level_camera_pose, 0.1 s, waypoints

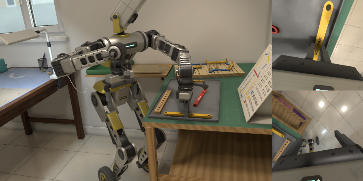R -91 401 989, 0 100 0, -81 0 -59, 110. L 193 539 1109, 0 100 0, -33 0 -94, 20. Base. Camera 564, -3 34 94, 100 9 0
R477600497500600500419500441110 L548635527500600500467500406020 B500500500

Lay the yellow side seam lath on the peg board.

L549625529500600500467500405000
